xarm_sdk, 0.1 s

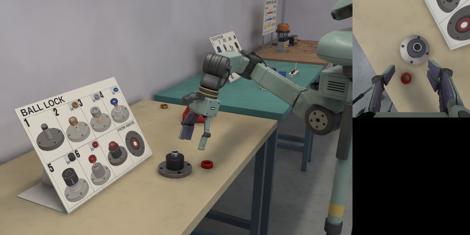R 480 400 959, 12 27 -96, 97 -23 5, 77. Base. Camera -257 1260 1423, 65 -69 -32, -73 -69 0
arm.set_servo_cartesian([480.2, 400.1, 958.9, 176.7, -16.7, 77.3])
arm.set_gripper_position(546)
base.move(0.0, 0.0, 0.0)

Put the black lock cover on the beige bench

arm.set_servo_cartesian([489.0, 415.6, 961.0, 177.2, -23.4, 71.1])
